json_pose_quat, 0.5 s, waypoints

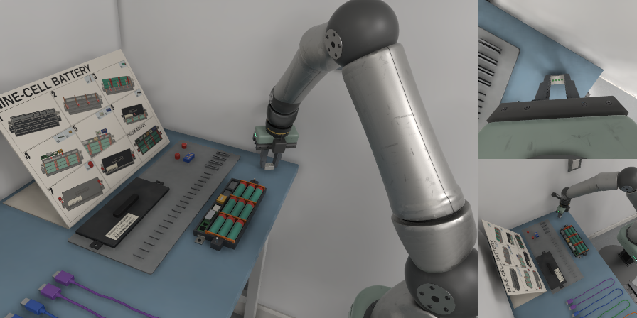R 425 -388 821, 12 -17 -98, -83 -55 0, 27. Camera 229 459 1379, 27 -80 -54, -93 -37 8
{"arm": {"position": [0.425, -0.388, 0.821], "rotation": [0.047, 0.876, -0.470, 0.092], "gripper": 0.027}}

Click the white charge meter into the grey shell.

{"arm": {"position": [0.445, -0.372, 0.835], "rotation": [0.033, 0.943, -0.315, 0.098], "gripper": 0.018}}
